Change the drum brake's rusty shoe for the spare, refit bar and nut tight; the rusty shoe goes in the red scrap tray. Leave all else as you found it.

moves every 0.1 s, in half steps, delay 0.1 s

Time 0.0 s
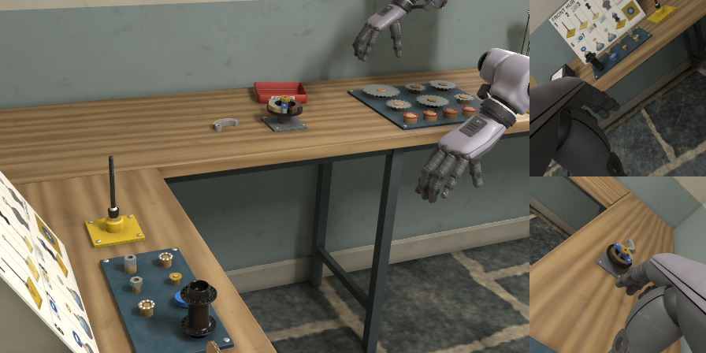C525 R584643758500600500408500460096t515488623i526605624m505606625r484606622l460602603e661576826 L589643548500600500592500540096t515512623i526395624m505394625r484394622l460398603e675607605

hold
B504502496
B514507486
B528515473
B541521461
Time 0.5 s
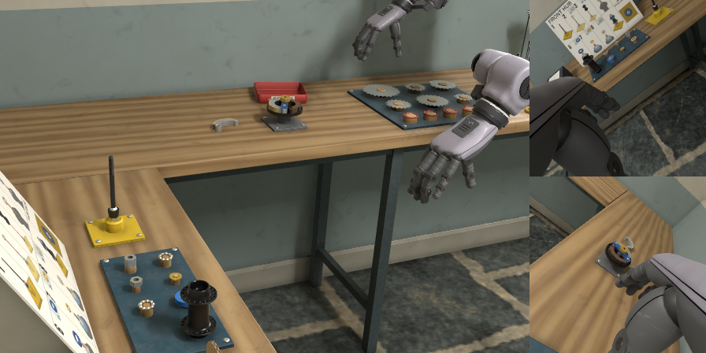C525 R583643758500600500407500462096t515488623i526605624m505606625r484606622l460602603e662576825 L583644548500600500593500538096t515512623i526395624m505394625r484394622l460398603e672607604

B550525453
B554527449
B553527449
B549524452
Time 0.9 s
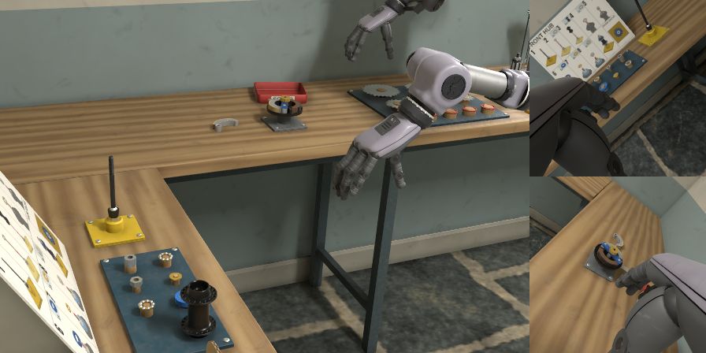C525 R576643753500600500403500475096t515488623i526605624m505606625r484606622l460602603e663576811 L547643545500600500597500525096t515512623i526395624m505394625r484394622l460398603e645607590

B541520460
B528514473
B513507487
hold
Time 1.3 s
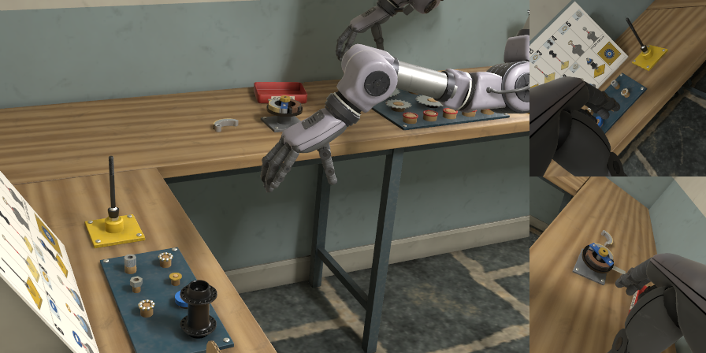C525 R570643751500600500401500485096t515488623i526605624m505606625r484606622l460602603e663576797 L520643546500600500599500515096t515512623i526395624m505394625r484394622l460398603e618607580

hold
hold
hold
hold
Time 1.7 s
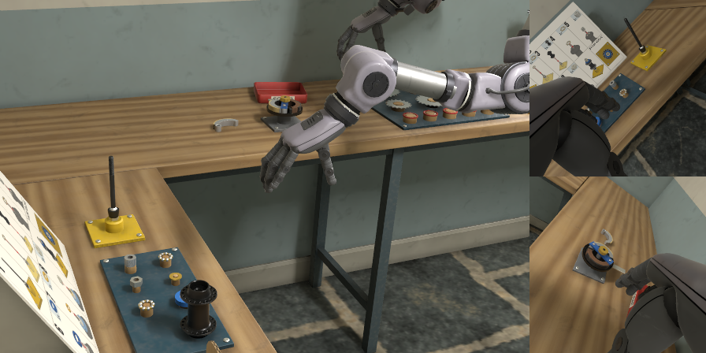C525 R570643751500600500401500485096t515488623i526605624m505606625r484606622l460602603e663576797 L521643546500600500599500515096t515512623i526395624m505394625r484394622l460398603e619607580

hold
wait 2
Rr501484501l501495502
Rr504456492l506472506
Rr505439464l512443490
